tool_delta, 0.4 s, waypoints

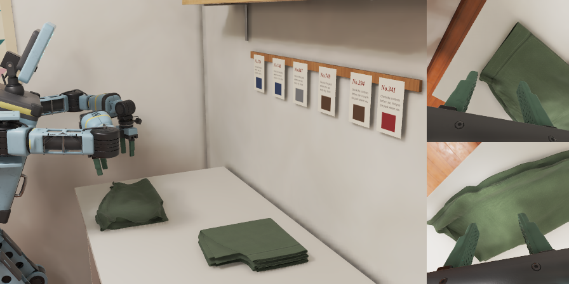R -473 630 1934, 13 99 3, 9 -4 99, 58. L -416 641 2212, -2 100 0, 69 1 -73, 58. Base. Camera 1589, -1 26 96, 100 3 0

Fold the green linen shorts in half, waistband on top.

R509544497499500480505 L519504496502494523500
